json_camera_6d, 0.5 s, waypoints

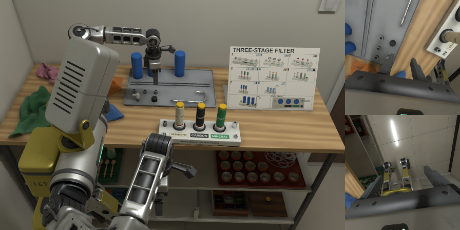R -36 229 955, -1 72 69, -2 69 -72, 110. L -79 -165 1491, 1 72 69, 15 68 -72, 44. Base. Camera 1938, 1 -72 -69
{"right": {"position": [-0.036, 0.229, 0.955], "rotation": [1.000, 0.021, -0.001, -0.015, 0.692, -0.722], "gripper": 0.110}, "left": {"position": [-0.079, -0.165, 1.491], "rotation": [0.989, -0.107, 0.098, 0.145, 0.681, -0.718], "gripper": 0.044}, "base": [0.000, 0.000, 0.000]}

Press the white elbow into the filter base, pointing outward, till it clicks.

{"right": {"position": [-0.036, 0.229, 0.955], "rotation": [1.000, 0.020, -0.001, -0.015, 0.692, -0.722], "gripper": 0.110}, "left": {"position": [-0.163, -0.155, 1.564], "rotation": [0.979, -0.040, 0.200, 0.173, 0.683, -0.710], "gripper": 0.044}, "base": [0.001, 0.000, 0.000]}
